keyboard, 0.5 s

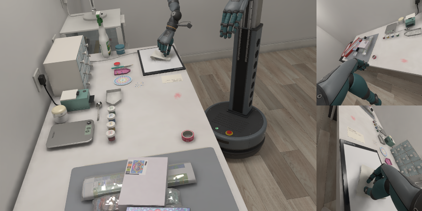R -11 695 1502, -12 99 7, -56 -1 -83, 3, tips 15 34 125, 16 60 125, 6 43 74, -10 40 66, -22 39 60. L 250 410 1065, 0 100 0, 62 0 79, 96, tips 15 12 123, 21 -106 124, 4 -106 125, -13 -107 122, -28 -104 102. Camera 1459, -5 58 82, 100 9 0

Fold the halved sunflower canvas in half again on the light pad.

R> d13 r1 w1 e15 z5 thumb 0 -1 -1 index -1 1 0
